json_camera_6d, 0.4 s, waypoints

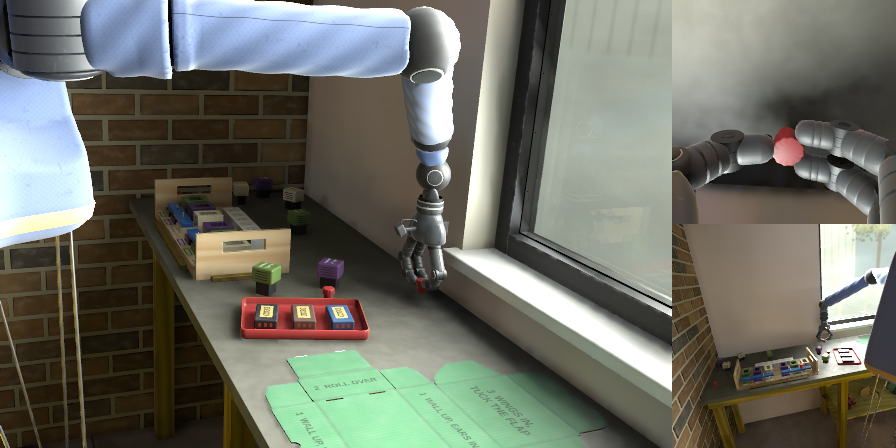R 199 141 1756, -6 96 29, -39 -29 87, 15, tips 0 -19 157, 15 18 159, -15 20 159. Base. Camera 1518, 6 -96 -28
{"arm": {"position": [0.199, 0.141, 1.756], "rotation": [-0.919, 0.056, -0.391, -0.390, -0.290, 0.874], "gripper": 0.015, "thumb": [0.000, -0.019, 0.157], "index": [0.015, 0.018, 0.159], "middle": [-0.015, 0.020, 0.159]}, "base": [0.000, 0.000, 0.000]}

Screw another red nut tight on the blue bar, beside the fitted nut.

{"arm": {"position": [0.157, 0.069, 1.754], "rotation": [-0.829, 0.103, -0.549, -0.555, -0.271, 0.787], "gripper": 0.000, "thumb": [0.000, -0.007, 0.151], "index": [0.015, 0.009, 0.155], "middle": [-0.015, 0.008, 0.154]}, "base": [0.000, 0.000, 0.000]}
